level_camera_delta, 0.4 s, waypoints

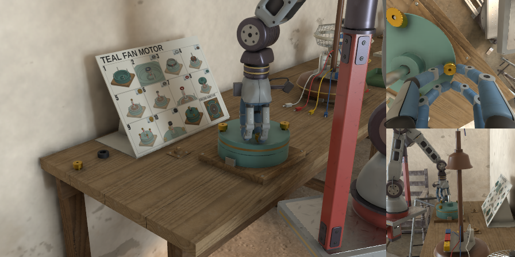R 146 421 994, 0 100 0, 9 0 -100, 18, tips 18 -18 147, 18 16 147, -18 7 143, -18 -7 143. Base. Camera 530, 0 38 93, 100 0 0

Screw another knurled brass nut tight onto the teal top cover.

R506500515500612501484t500524489i500468482m500480489r500519489 B500500500
